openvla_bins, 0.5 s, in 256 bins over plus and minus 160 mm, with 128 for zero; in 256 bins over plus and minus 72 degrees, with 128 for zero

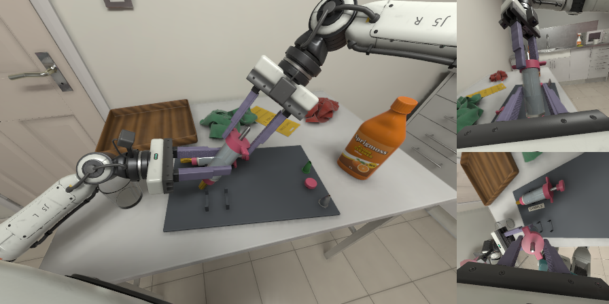R 24 -25 392, -55 68 48, 81 58 9, 54. L -13 22 424, 96 -4 29, 24 68 -69, 52. Base. Head 14 45. Camera 1359, 0 -70 -71

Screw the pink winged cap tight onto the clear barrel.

128 128 128 128 128 128 138 128 128 128 128 128 128 69 128 128 128 128 128
